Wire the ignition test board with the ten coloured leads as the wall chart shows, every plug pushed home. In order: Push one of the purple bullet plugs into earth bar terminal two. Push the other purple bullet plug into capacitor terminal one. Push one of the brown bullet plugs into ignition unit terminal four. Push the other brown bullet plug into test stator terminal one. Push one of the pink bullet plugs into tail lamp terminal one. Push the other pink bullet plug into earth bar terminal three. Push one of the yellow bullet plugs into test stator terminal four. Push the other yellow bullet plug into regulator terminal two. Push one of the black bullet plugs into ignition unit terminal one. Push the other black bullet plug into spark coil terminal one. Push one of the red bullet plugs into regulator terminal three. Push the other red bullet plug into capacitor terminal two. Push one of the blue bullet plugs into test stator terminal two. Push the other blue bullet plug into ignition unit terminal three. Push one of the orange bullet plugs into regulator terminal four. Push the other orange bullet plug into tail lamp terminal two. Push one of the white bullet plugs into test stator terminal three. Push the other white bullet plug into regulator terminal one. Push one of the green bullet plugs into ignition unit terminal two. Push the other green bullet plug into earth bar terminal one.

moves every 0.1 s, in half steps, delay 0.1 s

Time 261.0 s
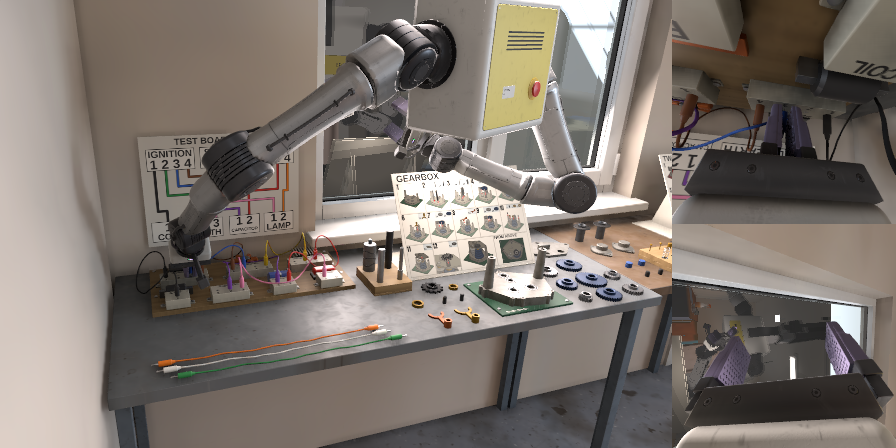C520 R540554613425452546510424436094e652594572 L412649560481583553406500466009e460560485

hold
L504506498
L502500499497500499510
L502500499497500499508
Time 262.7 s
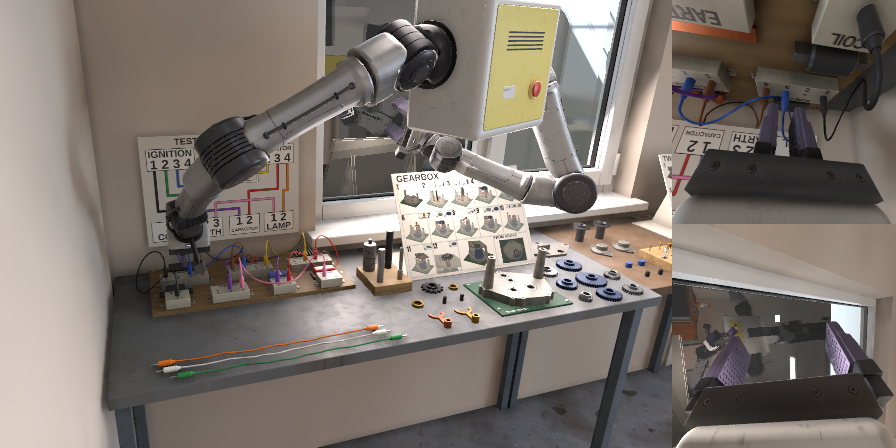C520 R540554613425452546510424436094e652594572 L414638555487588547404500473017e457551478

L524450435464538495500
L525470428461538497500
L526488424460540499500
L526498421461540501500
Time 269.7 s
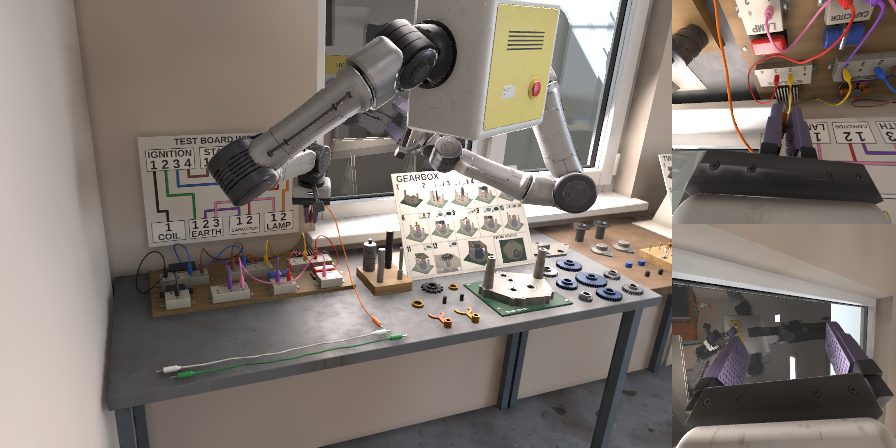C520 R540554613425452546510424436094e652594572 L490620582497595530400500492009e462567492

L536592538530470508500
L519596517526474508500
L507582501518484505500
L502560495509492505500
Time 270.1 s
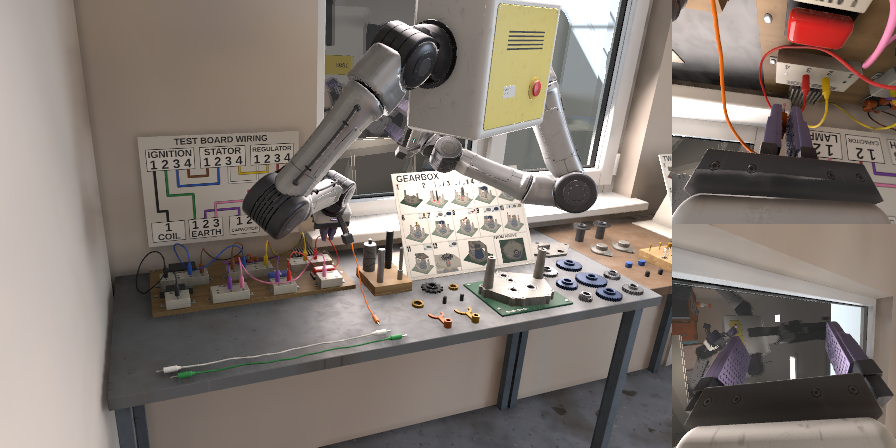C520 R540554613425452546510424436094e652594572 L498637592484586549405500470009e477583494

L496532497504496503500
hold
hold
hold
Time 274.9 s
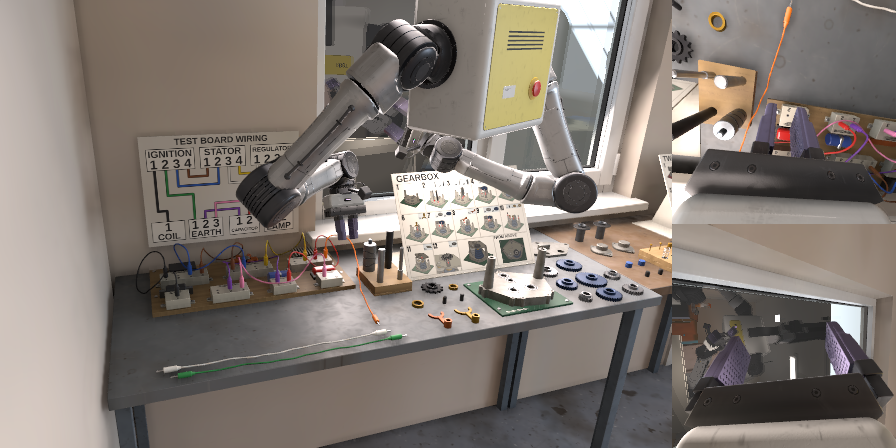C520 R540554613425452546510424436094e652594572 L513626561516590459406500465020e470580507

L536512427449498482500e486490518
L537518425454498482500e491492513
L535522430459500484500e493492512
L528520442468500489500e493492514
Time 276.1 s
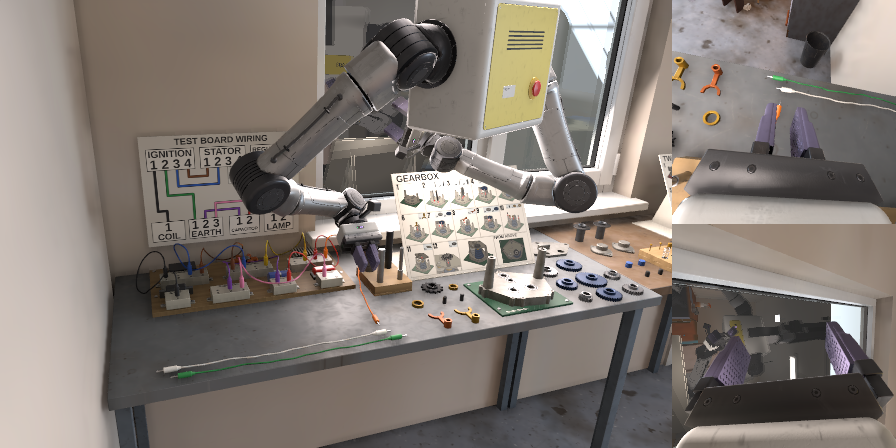C520 R540554613425452546510424436094e652594572 L526633534530554421407500464019e465575512

L514552464
L509560473
L507564481
L506562484500502500500
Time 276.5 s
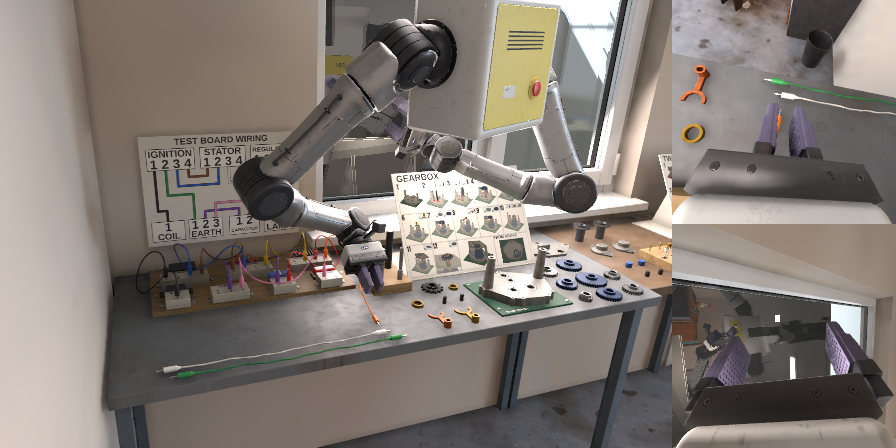C520 R540554613425452546510424436094e652594572 L528644526530554422407500464017e468578509

L504552489
L502540495
L499528498
L500518500
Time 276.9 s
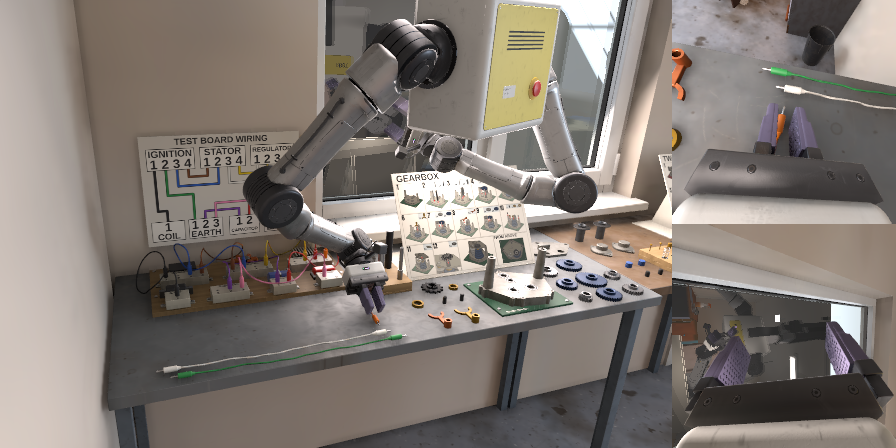C520 R540554613425452546510424436094e652594572 L529655524530554421406500465017e472582510

L500512500
L501510502
L500506500
hold
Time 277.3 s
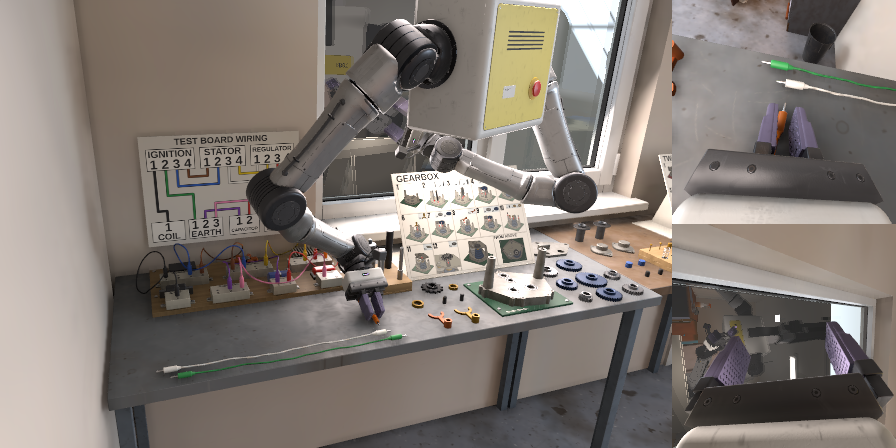C520 R540554613425452546510424436094e652594572 L529658524529554421406500465017e473584511

L500504500502500499483
hold
hold
hold
hold
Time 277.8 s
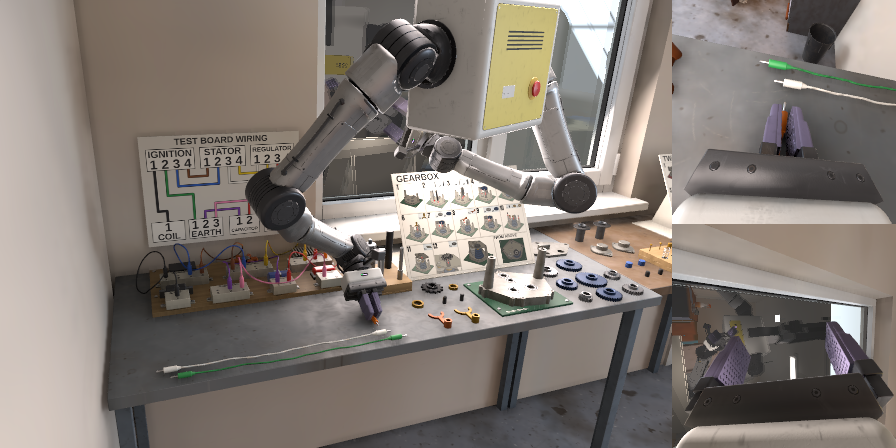C520 R540554613425452546510424436094e652594572 L529658524530554421406500465009e473583511

hold
hold
hold
L504482505505500502500
L503458510512500503500
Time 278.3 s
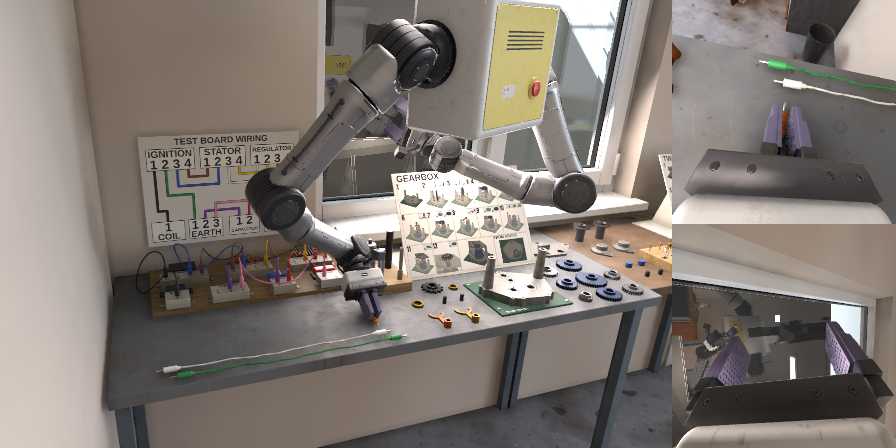C520 R540554613425452546510424436094e652594572 L529658524529555421406500465009e473583511

L492434515521500508500
L483422519532498511500
L482424527541498516500
L482434531546500518500
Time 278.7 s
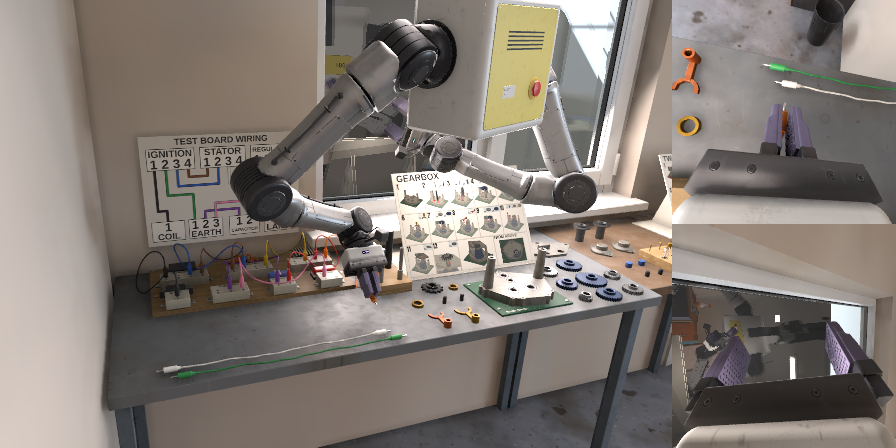C520 R540554613425452546510424436094e652594572 L527644528525570434406501465009e467577505

L481450534549500519500e470458470
L478462533551500518500
L476474534552502520500
L477482535552500520500
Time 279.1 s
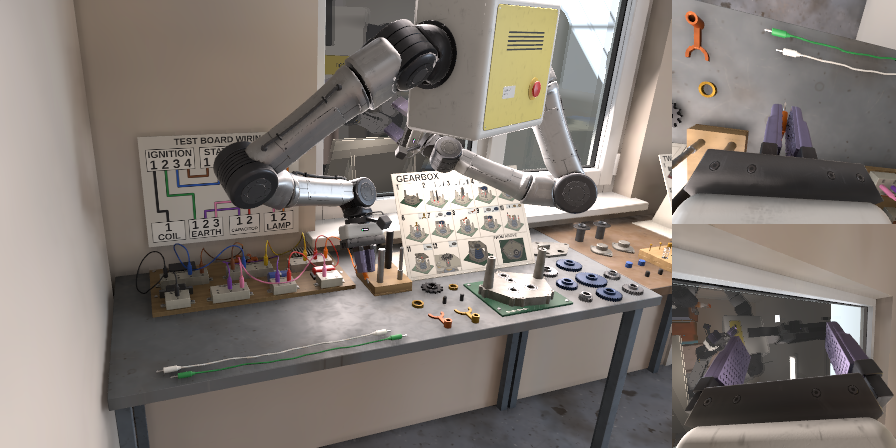C520 R540554613425452546510424436094e652594572 L523634534514592463406500465009e461568498

L479490539552500520500
L477494540552500517500
L474498539552502517500
L474502539552500520500
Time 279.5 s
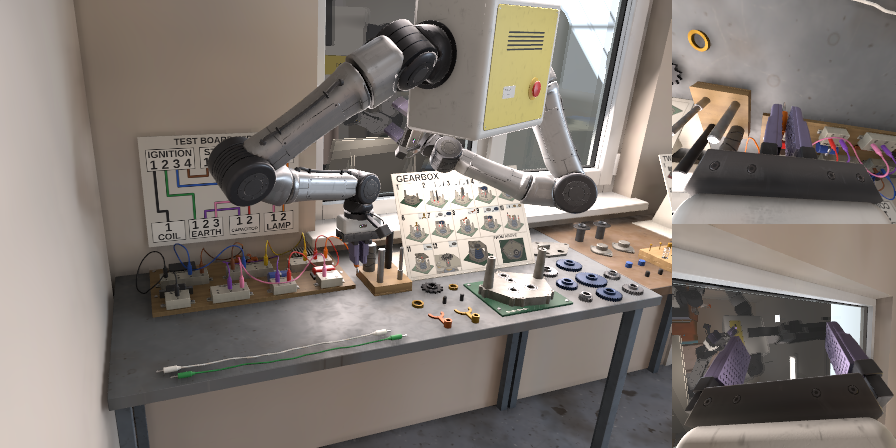C520 R540554613425452546510424436094e652594572 L518631543501600500406501465009e460564490

L475508541552500520500
L473516542551500518500e513498472
L472532544545500516500
L473548546538500515500
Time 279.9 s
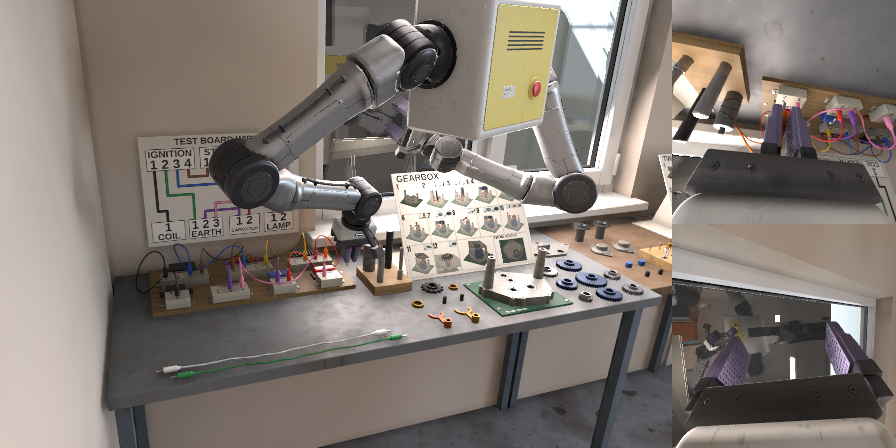C520 R540554613425452546510424436094e652594572 L512634551487592536406501466009e462562482

L477554549528500511500
L479548548516500506500
L482534542508500503500
L487518533
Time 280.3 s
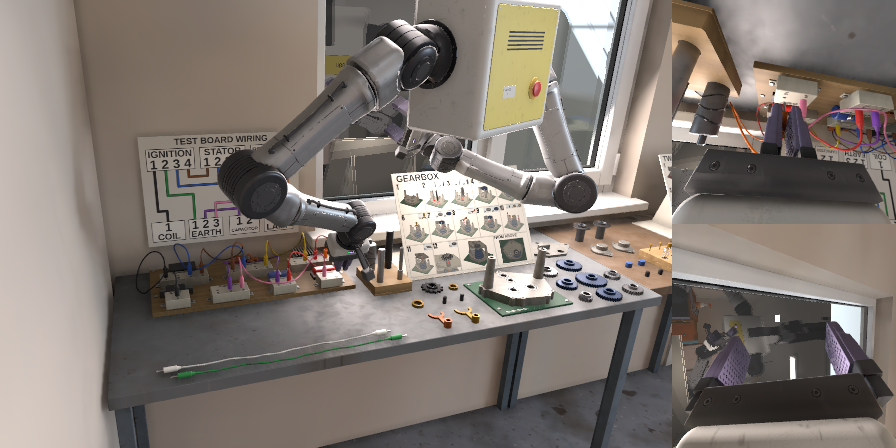C520 R540554613425452546510424436094e652594572 L507644562482584551406500466009e466568483

L493506519
hold
hold
hold
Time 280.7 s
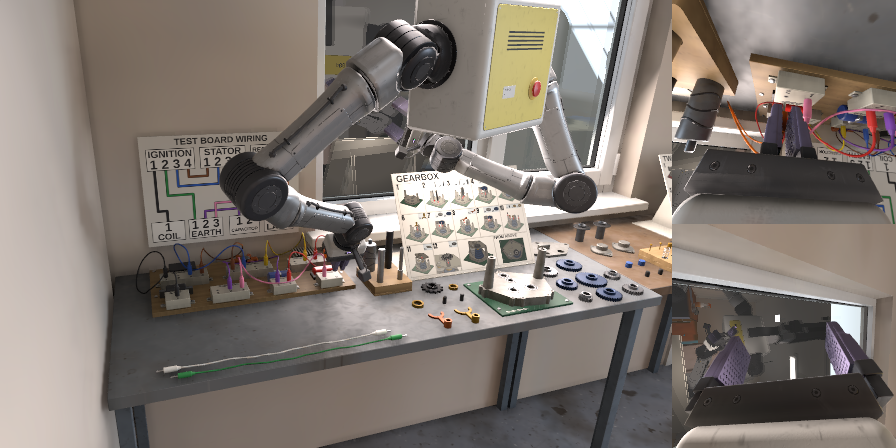C520 R540554613425452546510424436094e652594572 L506645565481583552406500466009e466570487

hold
L501506497
L500510496
L500510496e498500505
L499510498
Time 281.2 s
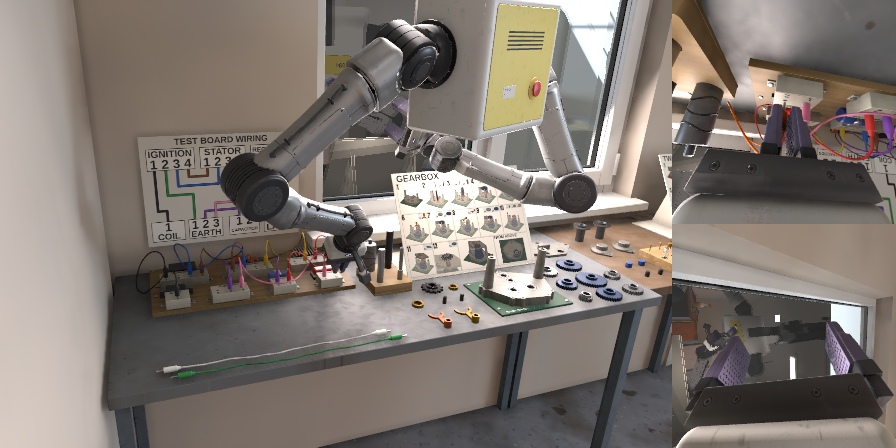C520 R540554613425452546510424436094e652594572 L506646564481583552406500466009e466570486

L498510501
L502508499
L501506497
hold
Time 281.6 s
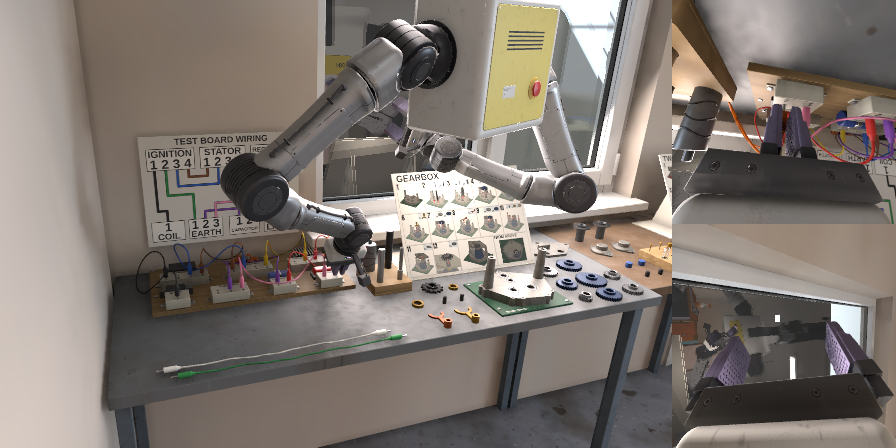C520 R540554613425452546510424436094e652594572 L506648565481583553406500466009e466570487

hold
L501508497
L500514496
L500518496497500499500
L501518493
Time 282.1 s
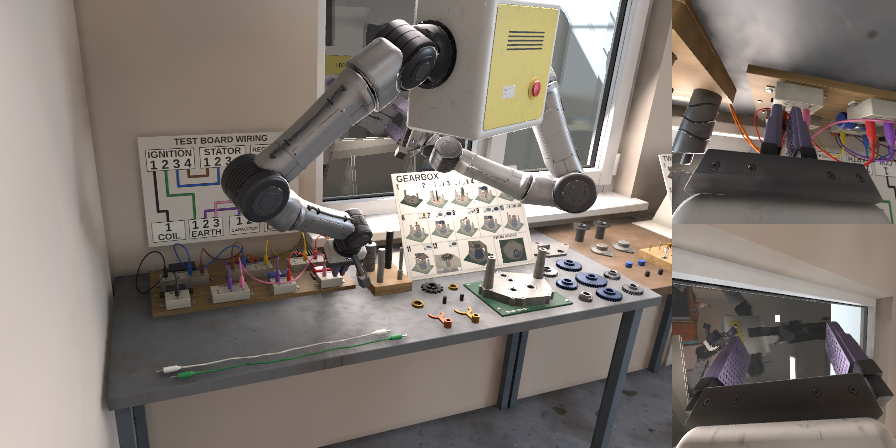C520 R540554613425452546510424436094e652594572 L506649565481583553406500466009e467571487

L501520493
L501520493
L501514493
hold
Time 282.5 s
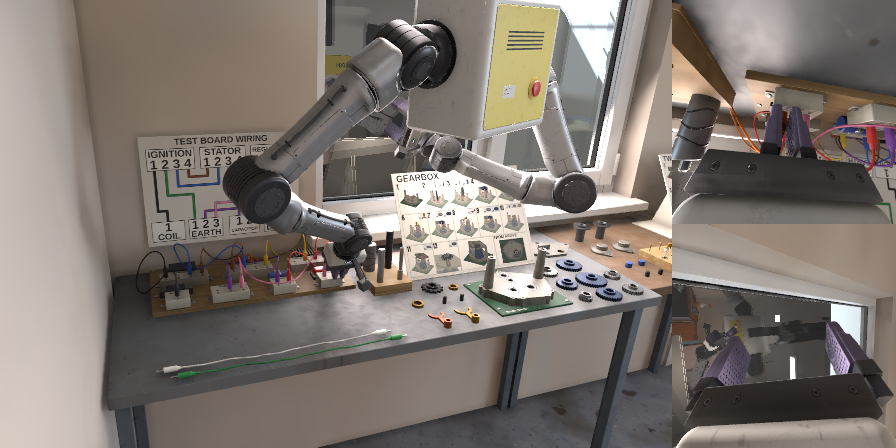C520 R540554613425452546510424436094e652594572 L506650564481582553406501466009e467571487

hold
L500508496
L501502497495500498510
L501502497496500500508
hold
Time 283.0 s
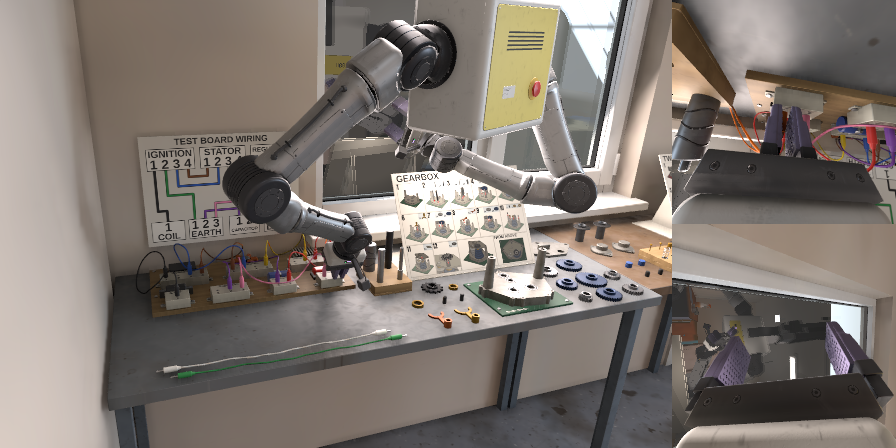C520 R540554613425452546510424436094e652594572 L506650564482583553406501466009e467571487

hold
L499498503
hold
hold
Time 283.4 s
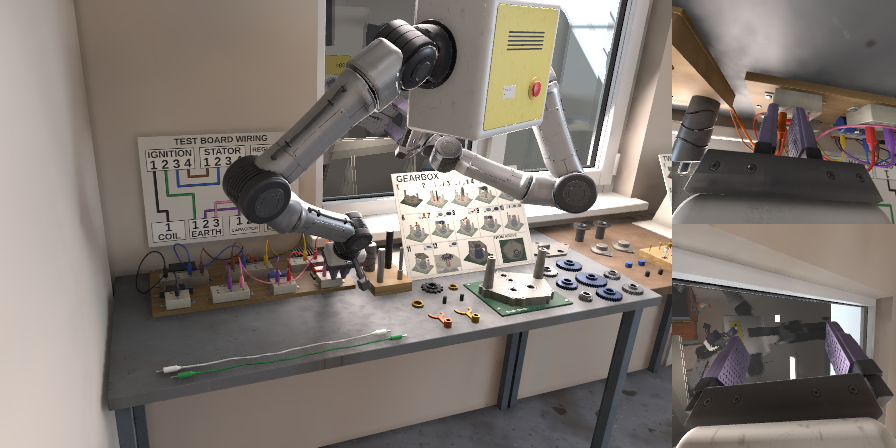C520 R540554613425452546510424436094e652594572 L506650564481583552406500466017e467571487

hold
hold
L500500500
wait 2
L502482495499502498500
L501462488496504497500
L495438480489510496500
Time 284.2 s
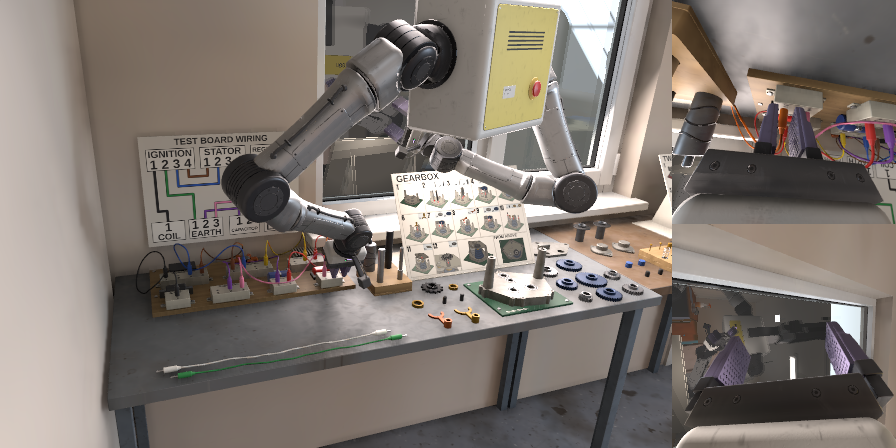C520 R540554613425452546510424436094e652594572 L506648564483584551406501467017e467571487

L489422472482518495500e456434488
L477420462475526494500
L467430449468534493500
L457450434463538496500
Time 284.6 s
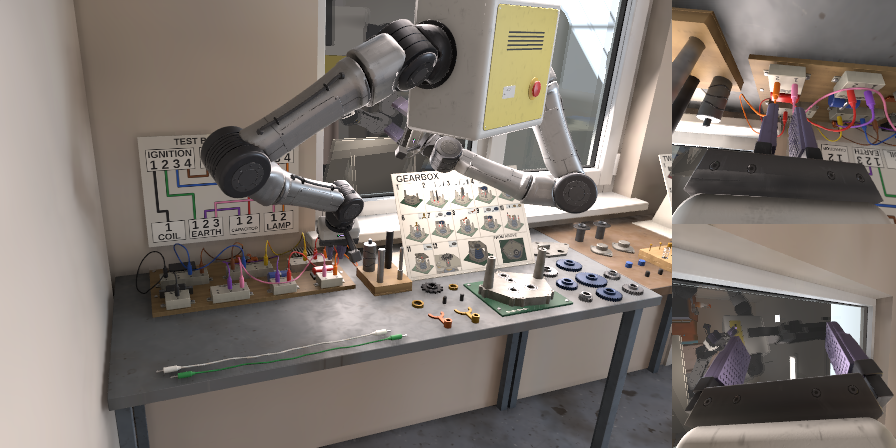C520 R540554613425452546510424436094e652594572 L503632557492591541402500481017e459558483

L448470423461538497500
L440488416460538499500
L434496412461538501500
L433500410461538506500e499446470
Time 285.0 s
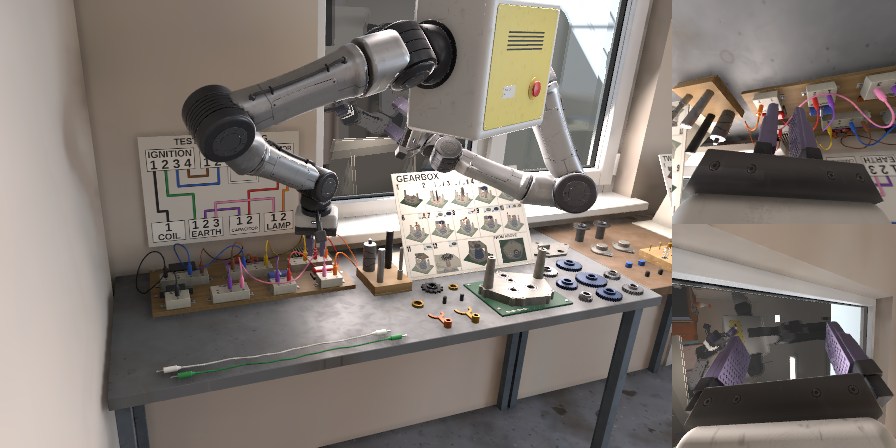C520 R540554613425452546510424436094e652594572 L492626540501599514400500509017e454540476

L430500409462538509500e503456474
L428500410461540512500
L428500410462540514500
L431502411463538515500
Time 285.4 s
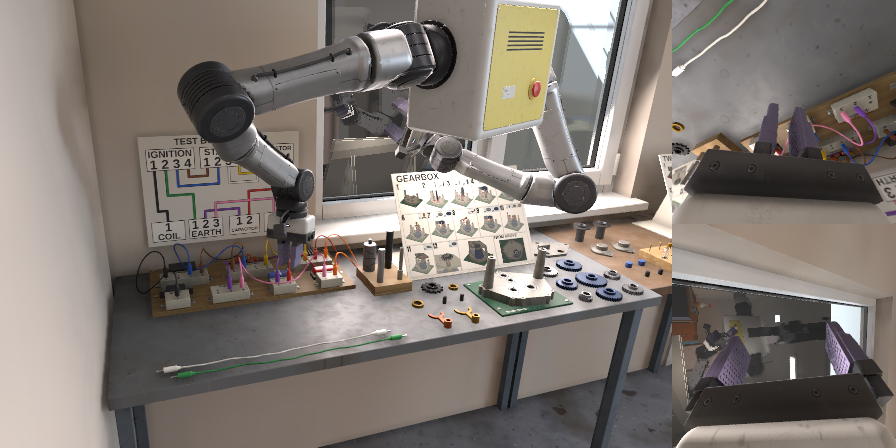C520 R540554613425452546510424436094e652594572 L477626522495599487407500537017e454530470

L429506412465538519500
L428514415465538524500
L429522416467538524500
L429530421468540526500
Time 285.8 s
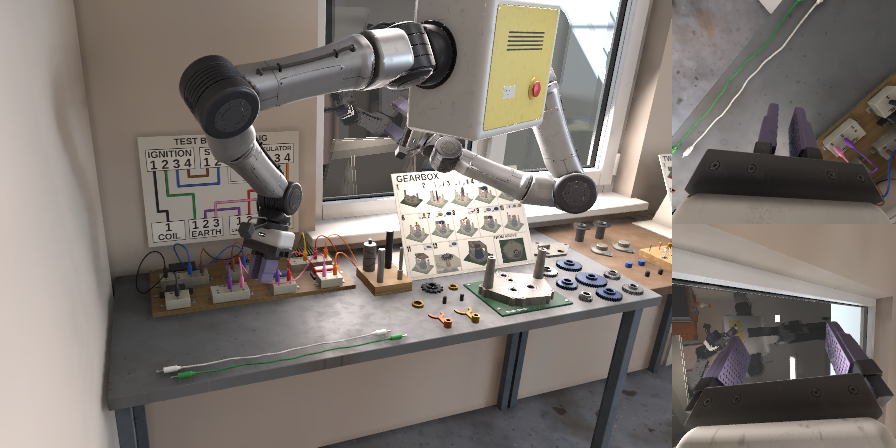C520 R540554613425452546510424436094e652594572 L463628504476591467421500561017e457527465

L430536423472540529500e506522499
L432542426475540532500e507530501
L435546429476538534500e505536506
L441550437478538533500e504548513
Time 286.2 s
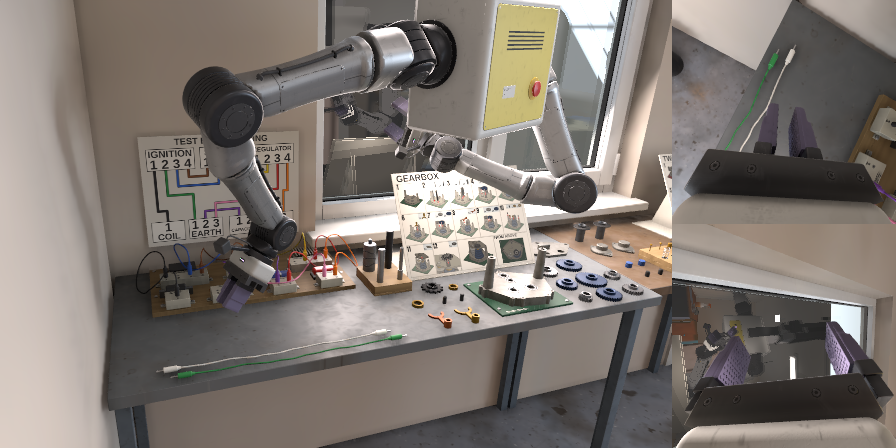C520 R540554613425452546510424436094e652594572 L448636487448576461441500581017e458531464

L449554449482536531500e503556521
L461556461487532528500
L475550474492526524500
L488532488495514513500
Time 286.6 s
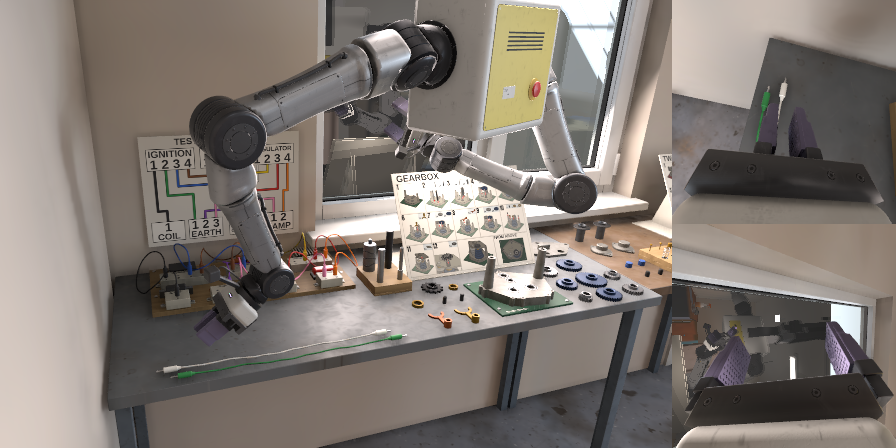C520 R540554613425452546510424436094e652594572 L438647477425558468462501592017e459541468

hold
hold
hold
L481508493
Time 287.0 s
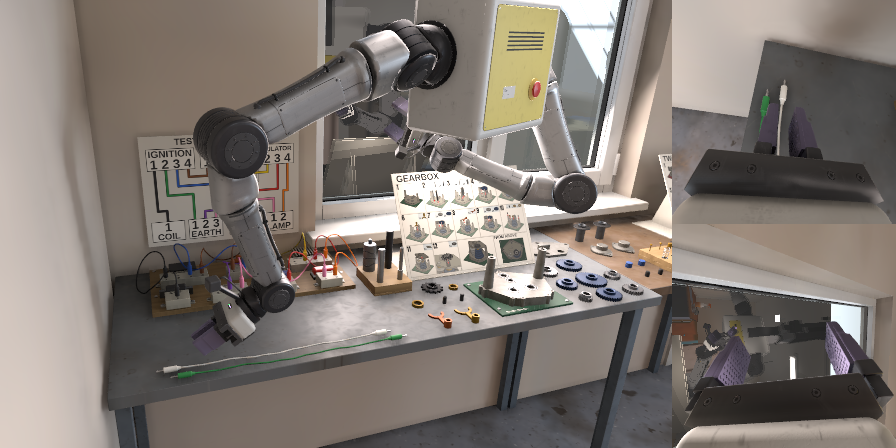C520 R540554613425452546510424436094e652594572 L437650476422555470465501594017e459546470

L460514486501502502500
L444516480
L444518480
L457520485
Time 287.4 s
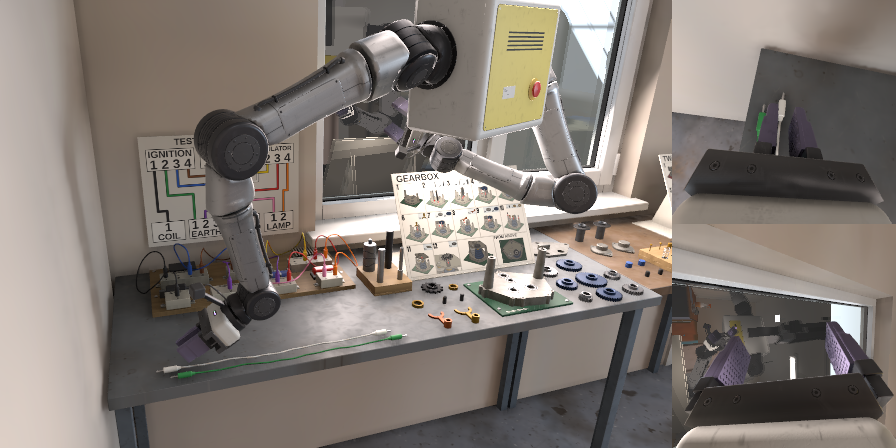C520 R540554613425452546510424436094e652594572 L429653473421554471466500594017e459547471

L473522491
L489520496
L498516501
L500512500
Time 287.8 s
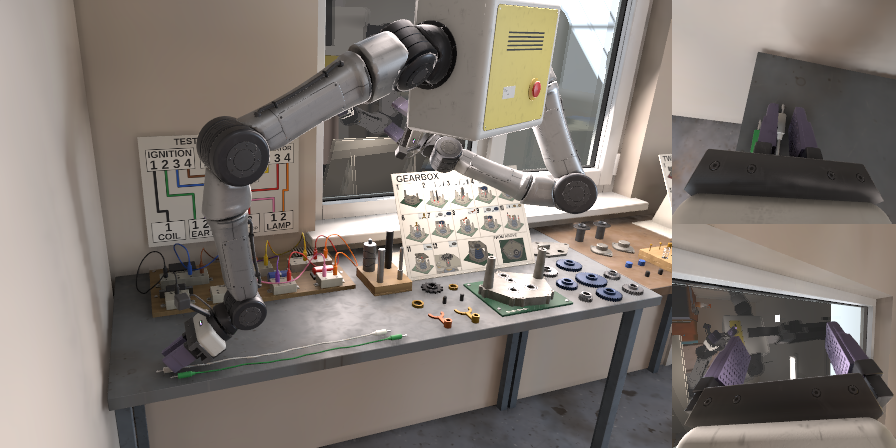C520 R540554613425452546510424436094e652594572 L424657471421554471466500594017e460550473

L500510500
hold
L502504499502502499483
hold
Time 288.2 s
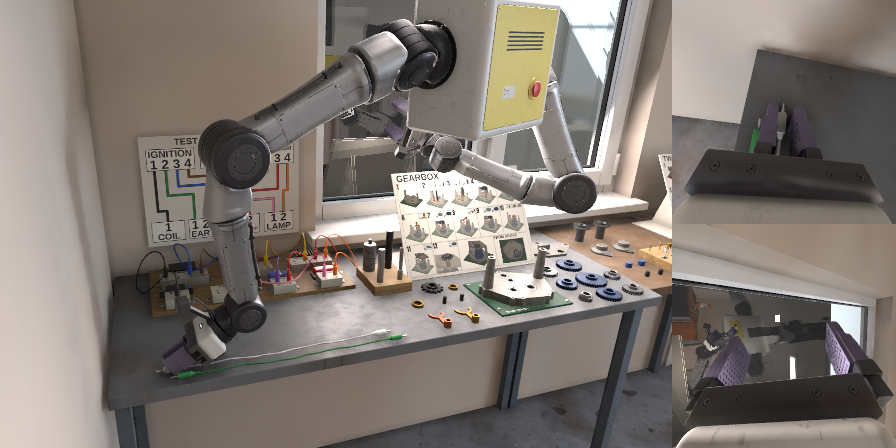C520 R540554613425452546510424436094e652594572 L424658471421554471466500594017e460552474

hold
hold
hold
hold
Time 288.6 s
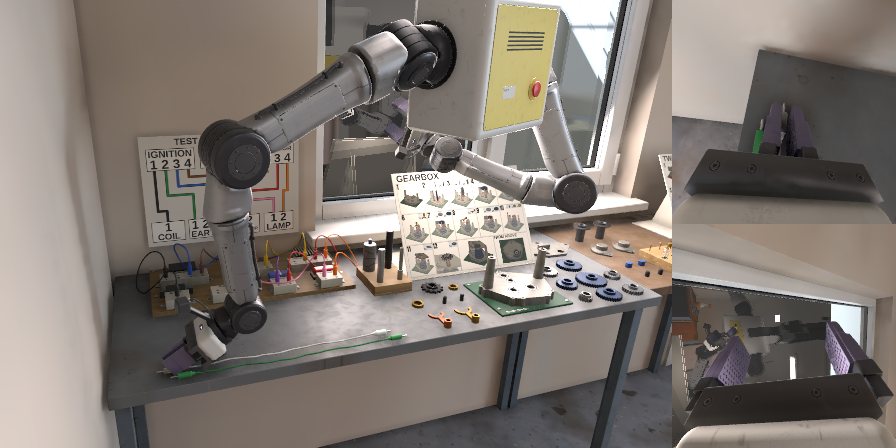C520 R540554613425452546510424436094e652594572 L424658471421554472467500594010e460552474

hold
hold
L500482513503496496500
L502458523505490491500
L504426531506482484500
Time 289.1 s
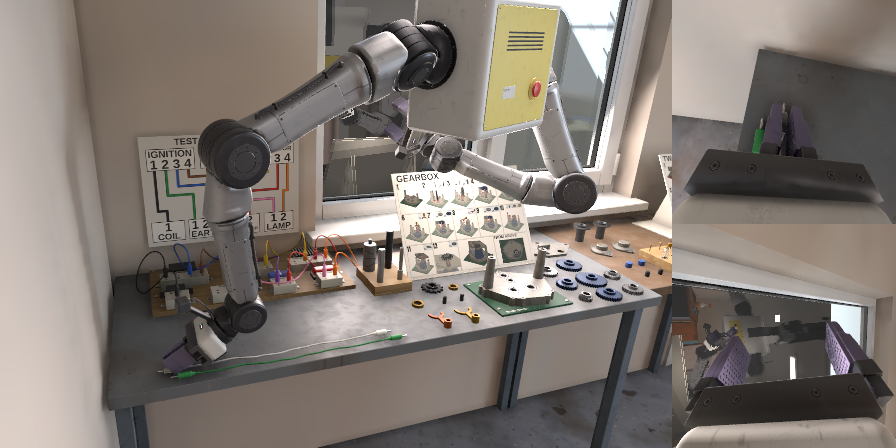C520 R540554613425452546510424436094e652594572 L424657472422555472466499594009e460550473

L506408541509476478500
L509400560516468473500
L513406578520464468500
L519418591522462467500
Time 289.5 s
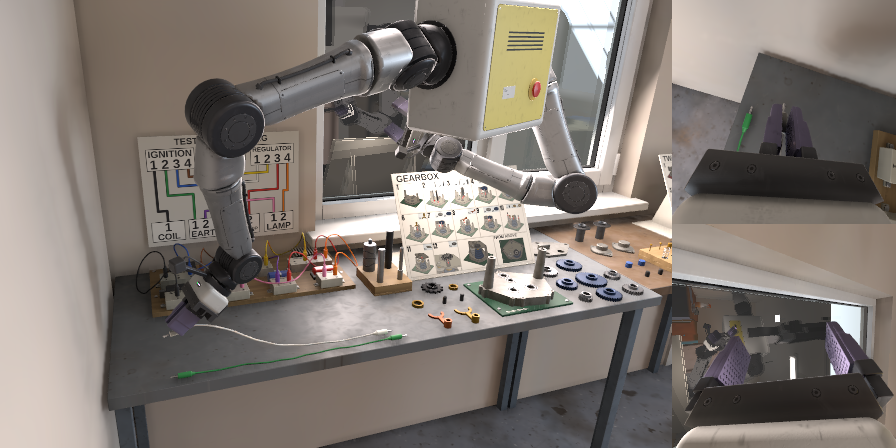C520 R540554613425452546510424436094e652594572 L426639481437568464450499587009e459533464

L523432600525460468500
L525446603527460469500e488482512
L525456608531460472500e483490524
L526470610532460474500e479496530
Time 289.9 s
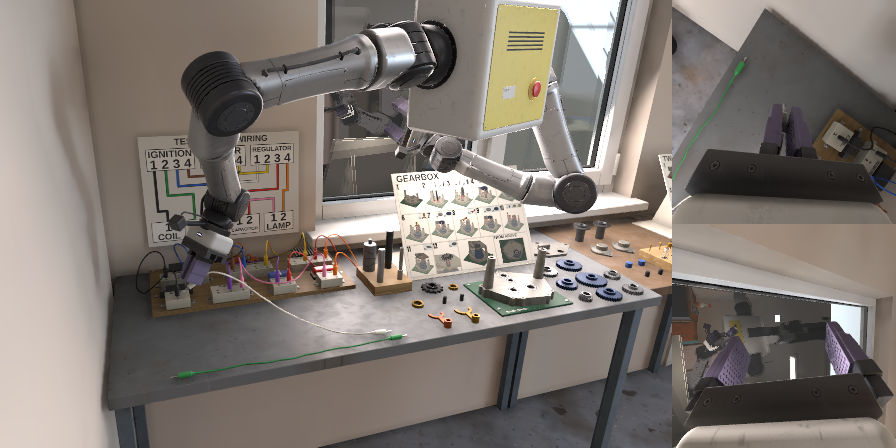C520 R540554613425452546510424436094e652594572 L430624501465586464428499569009e458525462

L528482611533460476500
L528488611536460478500
L531490611538460482500
L532492609537460485500
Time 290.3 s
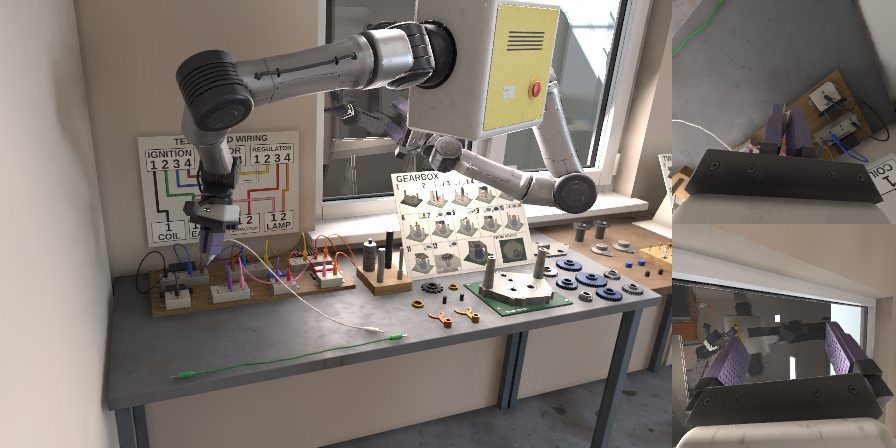C520 R540554613425452546510424436094e652594572 L436619524489597480411499545009e454526469

L533494611538460486500
L533494611541460489500
L532496609541460494500
L535508605540460496500
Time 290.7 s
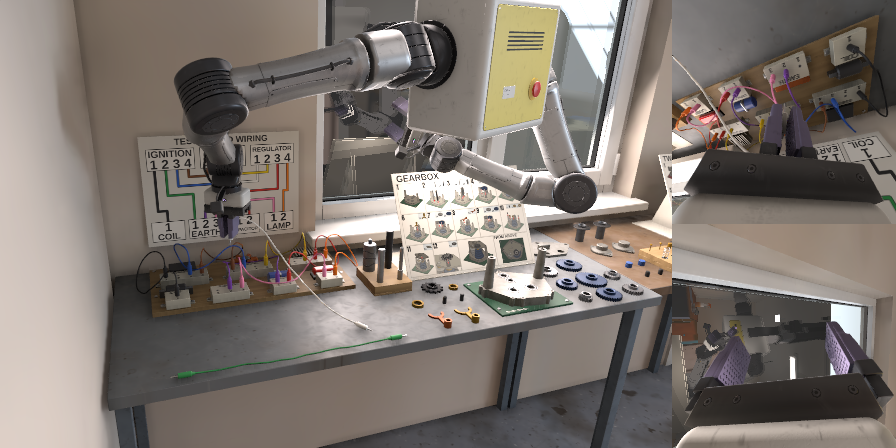C520 R540554613425452546510424436094e652594572 L442618547501600506401500517009e451529475

L535524605542460500500e492536539
L530552590542462504500
L525576570540462505500
L520594542534466506500
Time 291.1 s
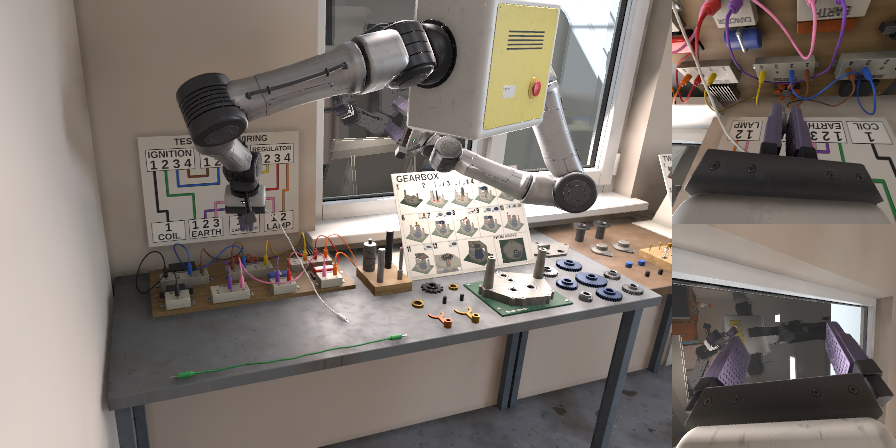C520 R540554613425452546510424436094e652594572 L449623569495594535401499488009e450537483

L514598520528472507500
L508582503519482507500
L503560496511490504500
L498532496505496502500
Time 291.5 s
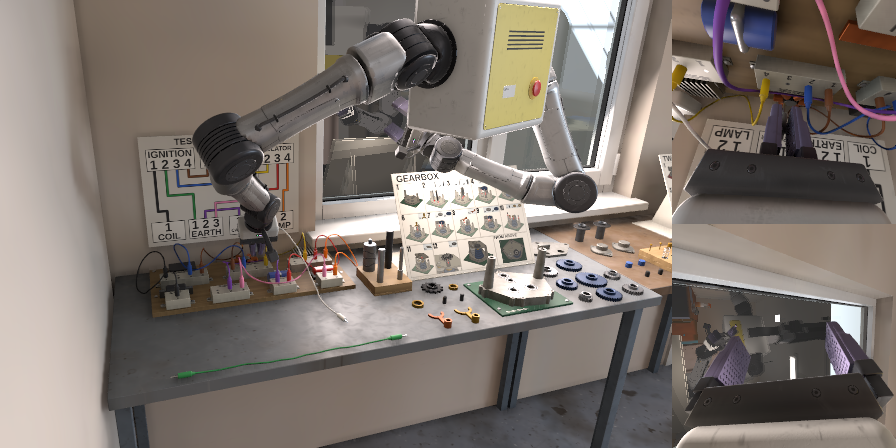C520 R540554613425452546510424436094e652594572 L452641575483585551405500468009e456554485

L499512498
hold
hold
hold
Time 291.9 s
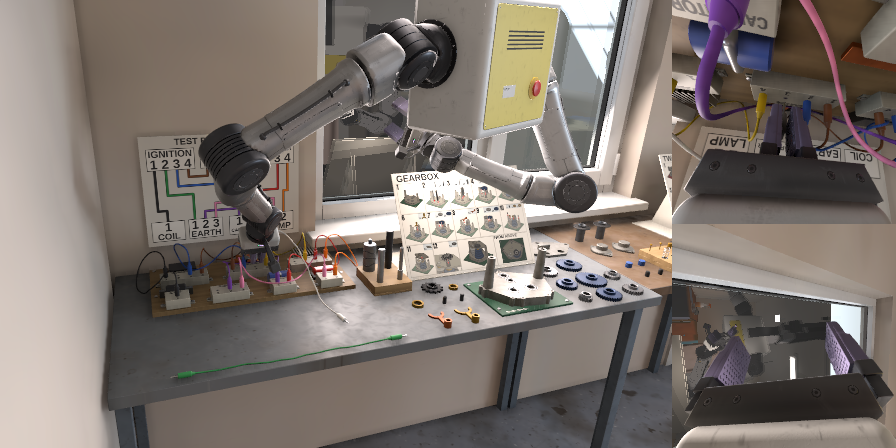C520 R540554613425452546510424436094e652594572 L452645574482583552406500466009e458557485

hold
hold
hold
hold
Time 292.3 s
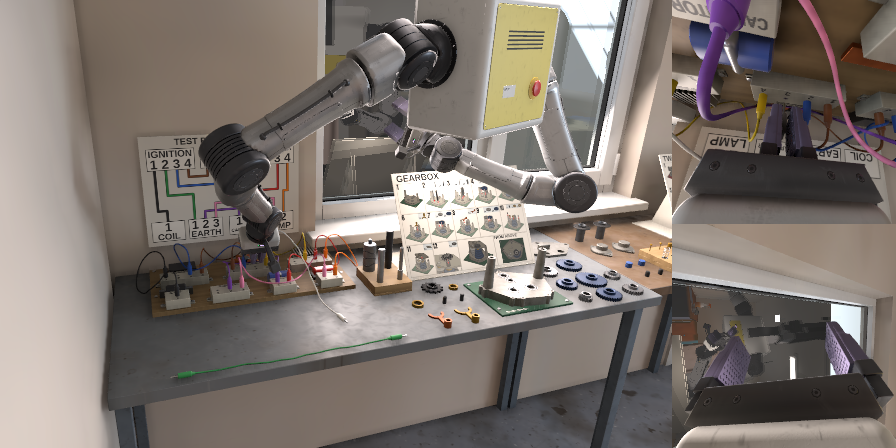C520 R540554613425452546510424436094e652594572 L452645574482583552406500467009e458557485

hold
hold
hold
hold
